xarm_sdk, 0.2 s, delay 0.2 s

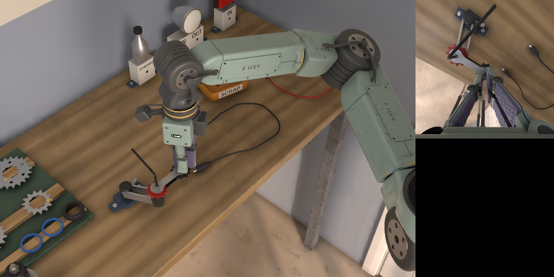R 692 -22 99, 0 0 -100, 22 -97 0, 6. Camera 360 633 940, 27 -63 -72, -92 -39 0
arm.set_servo_cartesian([691.7, -22.0, 99.2, 179.9, 0.1, 12.9])
arm.set_gripper_position(44)

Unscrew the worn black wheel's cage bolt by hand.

arm.set_servo_cartesian([695.7, -26.1, 98.3, 179.9, 0.1, 66.1])
arm.set_gripper_position(3)
